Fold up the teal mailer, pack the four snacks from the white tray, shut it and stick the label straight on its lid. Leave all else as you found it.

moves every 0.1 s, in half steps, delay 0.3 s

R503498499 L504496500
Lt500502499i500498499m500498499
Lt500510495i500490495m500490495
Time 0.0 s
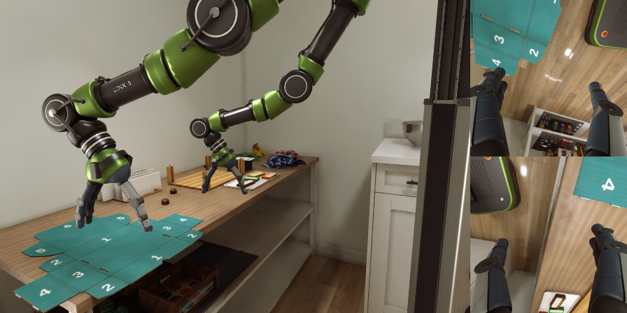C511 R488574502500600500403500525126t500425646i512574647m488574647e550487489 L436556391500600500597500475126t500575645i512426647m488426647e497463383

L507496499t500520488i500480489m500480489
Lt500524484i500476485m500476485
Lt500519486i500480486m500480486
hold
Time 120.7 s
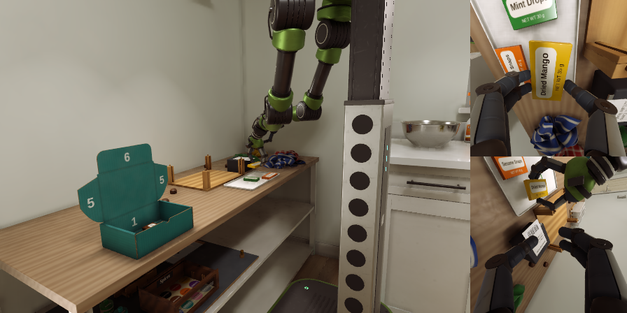C511 R540551680439554442459416465032t500475646i512524647m488524646e594510624 L529580642507599507428500569047t500531645i512466646m488467647e543508540

L454464366496478505500
L452464365495478507500
L452464365495478507500
L452466365495478507500
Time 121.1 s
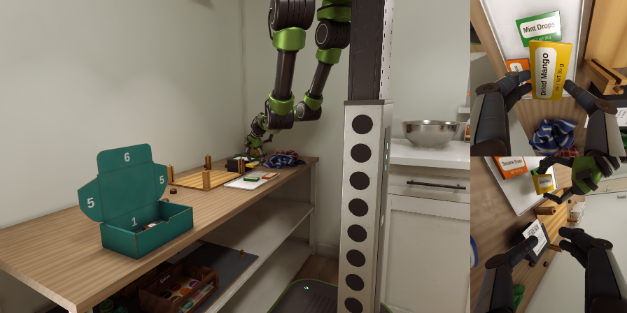C511 R540551680439554442459416465032t500475646i512524647m488524646e594511624 L524576629505600507423499563047t500531645i512466646m488467647e543516525

L452466365493476506500
L452464365493476506500
L452464365493478506500
L452464365495478507500
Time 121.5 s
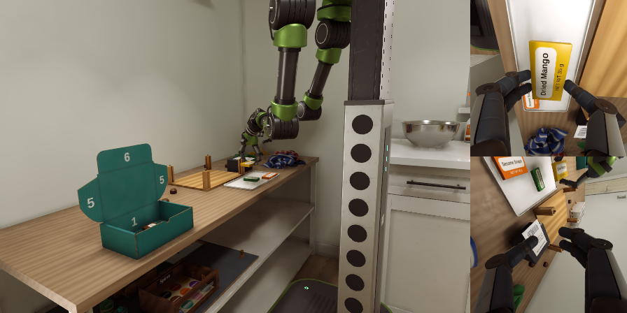C511 R540551680439554442459416465032t500475646i512524647m488524646e594510624 L516570607501600505415498553047t500531645i512466646m488467647e543521507

L451468364495478507500
L445476368496472505500
L437486370498468504500
L430498373501464503500
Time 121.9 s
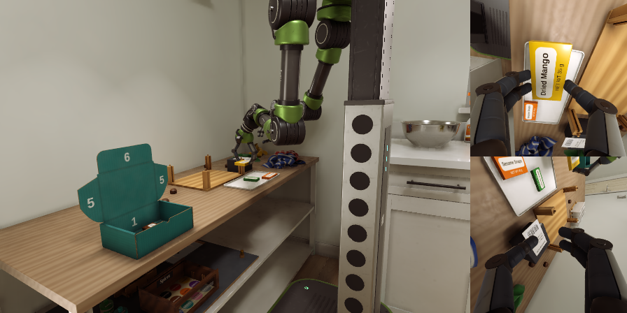C511 R540551680439554442459416465032t500475646i512524647m488524646e594510624 L507565585497600502409496542047t500531645i512466646m488467647e545523491

L424504375502462501500
L422508376502460501500
L421510378502460501500
L421510378504458502500
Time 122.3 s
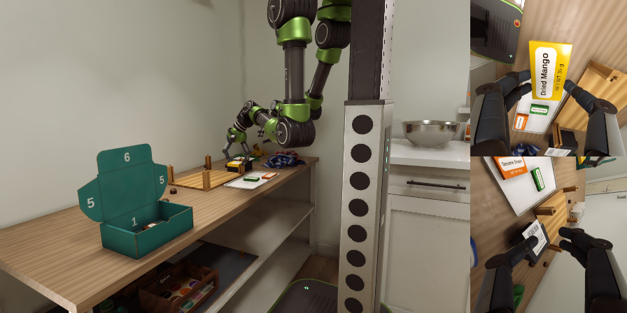C511 R540551680439554442459416465032t500475646i512524647m488524646e594510624 L497563564495600502403495525047t500531645i512466646m488467647e550522479

L422510376504460502500
L422510376504458502500
L420510375502460501500
L419510377504458502500
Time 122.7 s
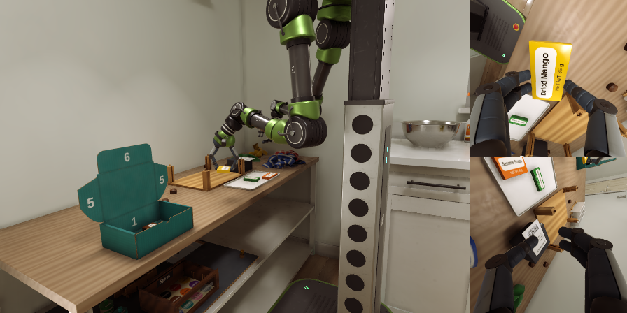C511 R540551680439554442459416465032t500475646i512524647m488524646e594510624 L483564545495600502400495502047t500531645i512466646m488467647e558521475

L419512377504460502500
L419512377504458502500
L419512377502460501500
L419510377502458501500
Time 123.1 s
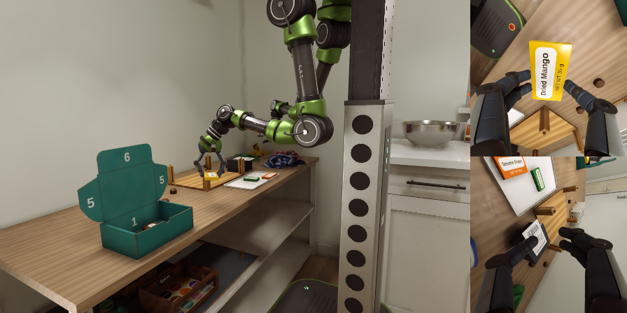C511 R540551680439554442459416465032t500475646i512524647m488524646e594510624 L470566525495600504402496479047t500531645i512466646m488467647e562521479

L420510375502460501500
L420510375502458501500
L418510375502460501500
L417510376504458502500
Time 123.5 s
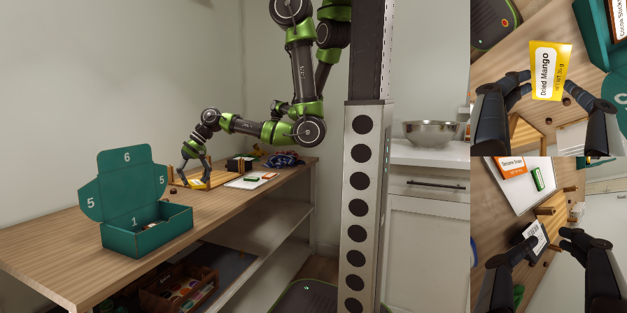C511 R540551680439554442459416465032t500475646i512524647m488524646e594510624 L457568505494600505410497457047t500531645i512466646m488467647e558522486

L417510376504460502500
L417508376504458502500
L417508376502460501500
L419508377502458501500
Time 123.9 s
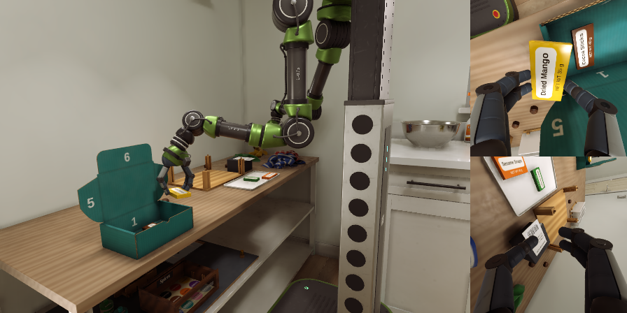C511 R540551680439554442459416465032t500475646i512524647m488524646e594510624 L444570485493600506422498437047t500531645i512466646m488467647e546523489

L423514383502462501500
L443540413502470501500
L466572447
L488600478
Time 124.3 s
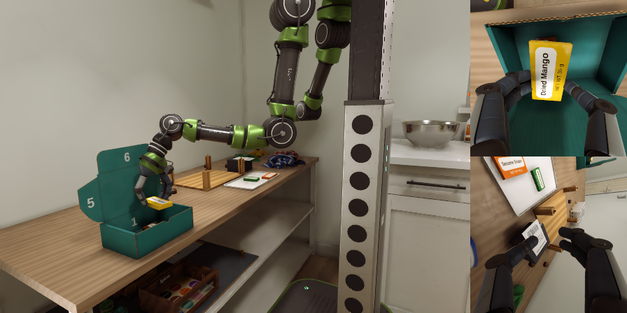C511 R540551680439554442459416465032t500475646i512524647m488524646e594510624 L430571466492599506439500421047t500531645i512466646m488467647e529521486

L499608493
L501592498
L502568501t500495499i500504499m500507499
L502538501t500498500i500501500m500502500
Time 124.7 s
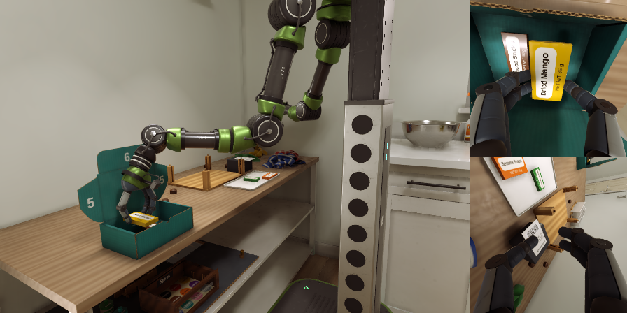C511 R540551680439554442459416465032t500475646i512524647m488524646e594510624 L424583457491599506447501415047t500531645i512466646m488467647e523520484

Lt500501500i500499500m500499500
Lt500502500i500498500m500498500
Lt500503500i500496500m500497500
Lm500497500
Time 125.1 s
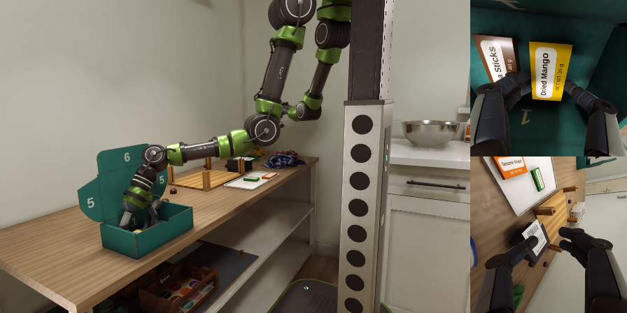C511 R540551680439554442459416465032t500475646i512524647m488524646e594510624 L424594457491599506447500415048t500532645i512466646m488467647e521519484

Lm500498500
Li500496501
Li500496501
hold
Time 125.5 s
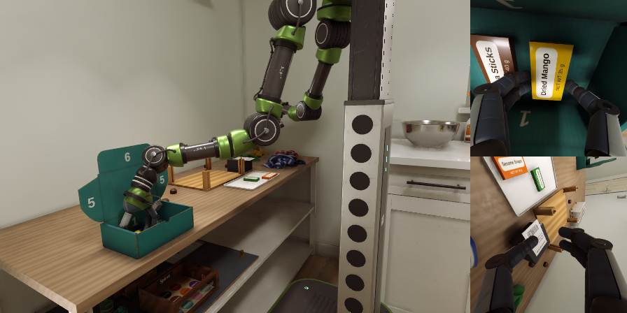C511 R540551680439554442459416465032t500475646i512524647m488524646e594510624 L424594457491599506447500415054t500535645i512464645m488464647e521519484

L503502499i500496501
hold
Li500496501
hold
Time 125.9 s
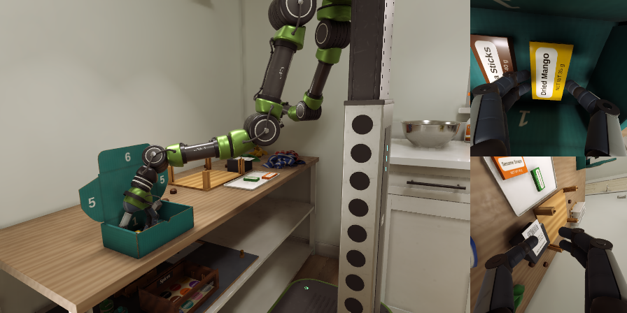C511 R540551680439554442459416465032t500475646i512524647m488524646e594510624 L424594457491599506447500415055t500535645i512463646m488464647e521519484

Li500497501
L503500499
L503490499
L503474499
L502444501
L502416501t500502500i500503500
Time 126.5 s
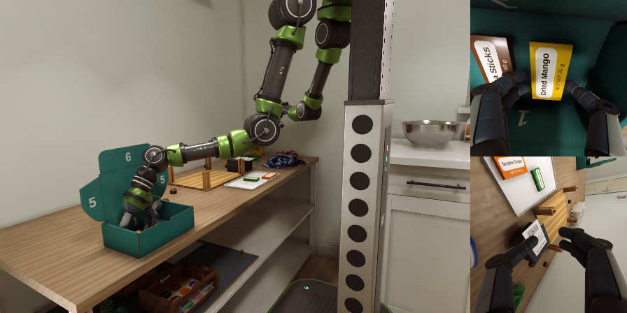C511 R540551680439554442459416465032t500475646i512524647m488524646e594510624 L424594456491599506447500415056t500535645i512460647m488464647e521519484

L502396501i500504500
L508394508500502500500
L529422540500510500500t500501500
L553460576500520500500
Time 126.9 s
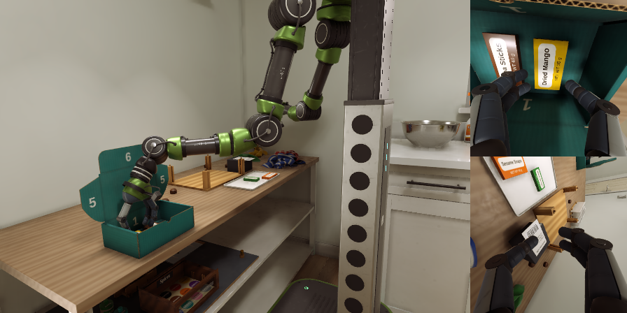C511 R540551680439554442459416465032t500475646i512524647m488524646e594510624 L424581457491599505447500415056t500536645i512462647m488464647e523520485

L573488604501526498500
L579498616501530498500
L583500617501530498500
L581502616502530501500
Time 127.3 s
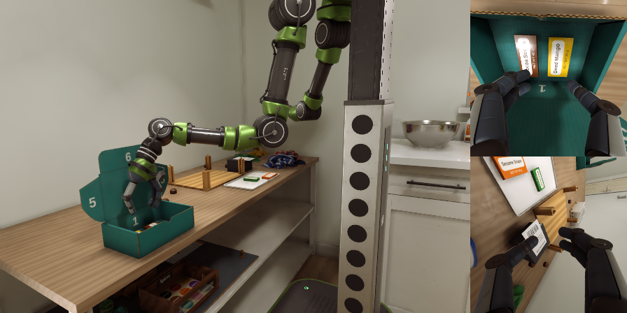C511 R540551680439554442459416465032t500475646i512524647m488524646e594510624 L431573466491599506440499420056t500537645i512463647m488464647e532522487

L581502616502530501500
L579502616502530501500
L581502616503530499500
L581502616503530499500
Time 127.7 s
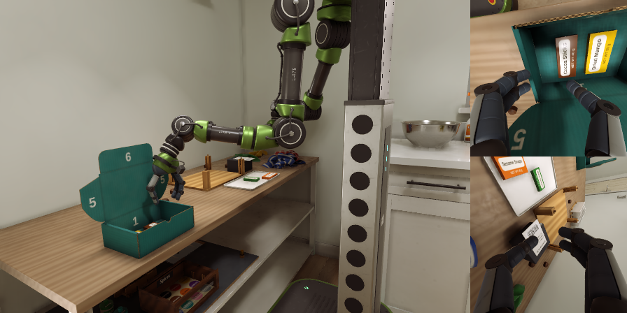C511 R540551680439554442459416465032t500475646i512524647m488524646e594510624 L446573488492599507426499433056t500537645i512463647m488464647e547523489

L581502618503530499500
L579502618501530498500
L579502618501530498500
L579502616501532498500
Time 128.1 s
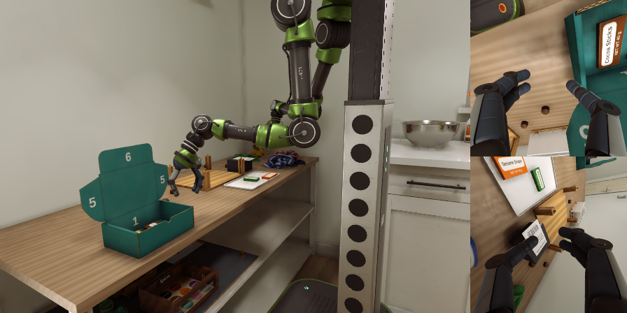C511 R540551680439554442459416465032t500475646i512524647m488524646e594510624 L459574508494599508416499446056t500537645i512463647m488464647e558522485

L581502618502532501500
L581502616503530499500
L581502618503530499500
L579502618503530499500
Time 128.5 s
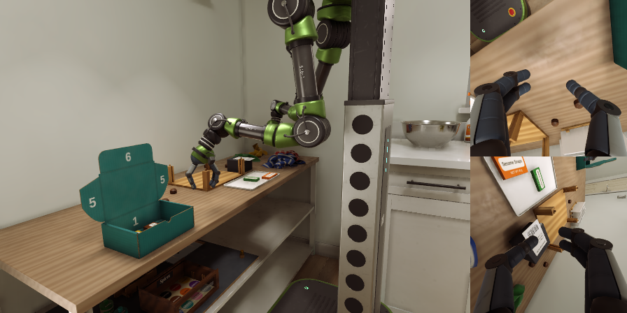C511 R540551680439554442459416465032t500475646i512524647m488524646e594510624 L472574527496600509407499462056t500537645i512463647m488464647e561521479

L579502618503530499500
L581502618503530499500
L580502620501530498500
L580502620501530498500
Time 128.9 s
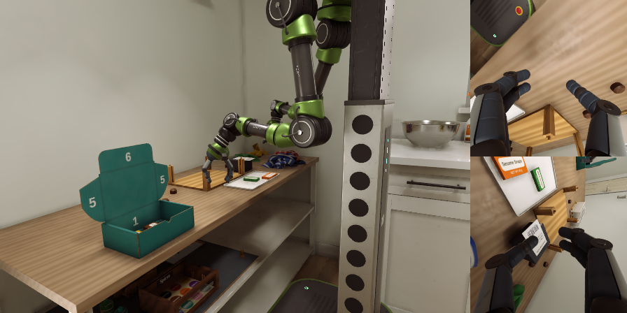C511 R540551680439554442459416465032t500475646i512524647m488524646e594510624 L486574546497599510402499478056t500537645i512463647m488464647e557521475

L580502620501532498500
L580500620503532499500
L581500618503530499500
L581500618503530499500
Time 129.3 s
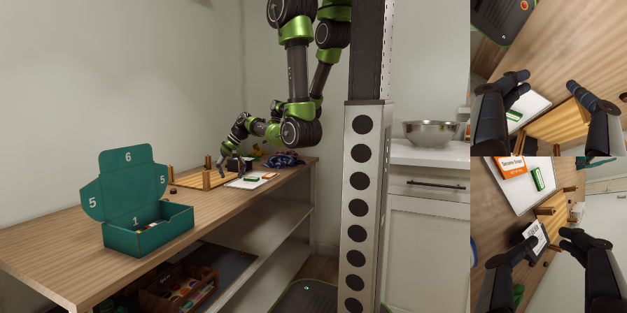C511 R540551680439554442459416465032t500475646i512524647m488524646e594510624 L499575566499600510400499496056t500537645i512463647m488464647e550522480

L581500618501530498500
L581500618501530498500
L581500618501530498500
L579500616501530498500
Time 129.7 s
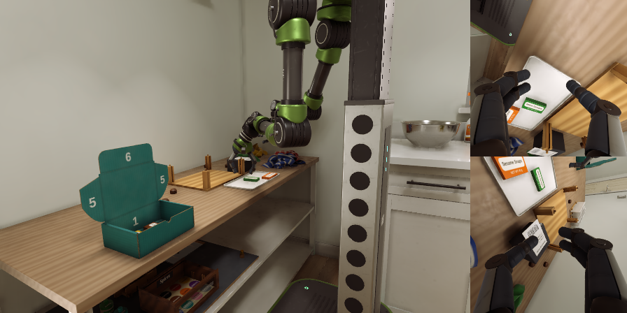C511 R540551680439554442459416465032t500475646i512524647m488524646e594510624 L512575586501600510401499513056t500537645i512463647m488464647e546523491

L579500616503530499500
L579500616503530499500
L581500616503532499500
L581500616501532498500
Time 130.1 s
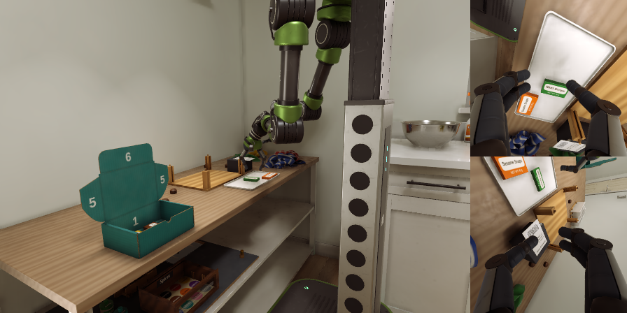C511 R540551680439554442459416465032t500475646i512524647m488524646e594510624 L525576605503600510404500530056t500537645i512463647m488464647e545521506

L581500616500530500500
L574498607500528500500
L553498574
L528496538503510499500
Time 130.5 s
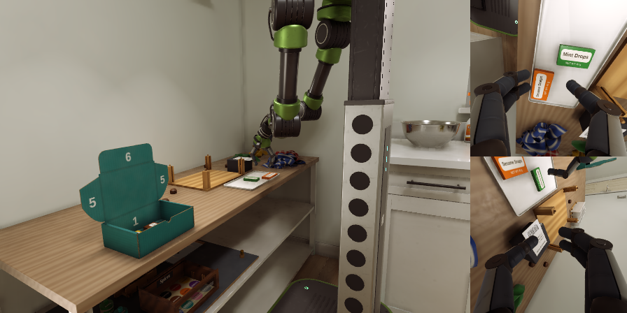C511 R540551680439554442459416465032t500475646i512524647m488524646e594510624 L537576622505600509410500544056t500537645i512463647m488464647e547516523

hold
hold
hold
L499504497
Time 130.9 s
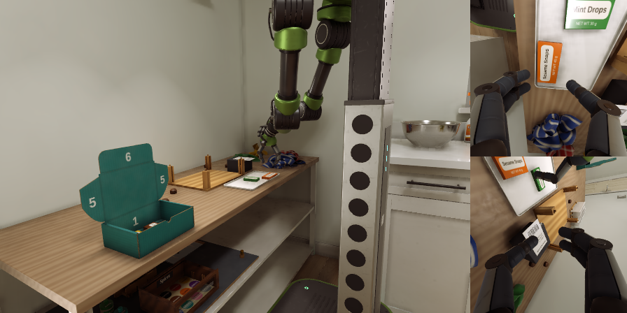C511 R540551680439554442459416465032t500475646i512524647m488524646e594511624 L544576632505599509414500551056t500537645i512463647m488464647e550512532

L501526498
L501552498
L501572498
L501576498
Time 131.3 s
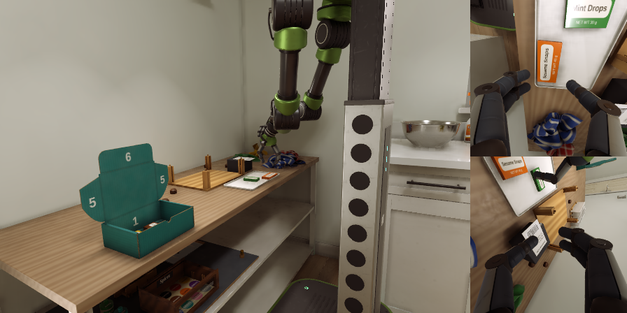C511 R540551680439554442459416465032t500475646i512524647m488524646e594510624 L544578632505599509414500551056t500537645i512463647m488464647e549512532

L500566496
L499548497
L493528501
L487514505
